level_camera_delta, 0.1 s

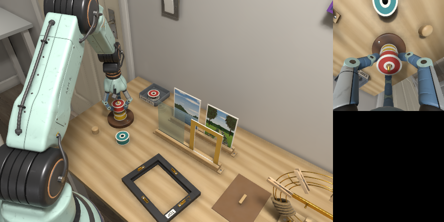R -207 754 868, 1 100 0, -92 1 39, 48, tips 0 -31 146, 28 16 146, -28 16 146. Base. Camera 841, 0 67 74, 100 1 0

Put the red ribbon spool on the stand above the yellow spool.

R500518500500500500485t500509497i487492495m512494496 B500500500
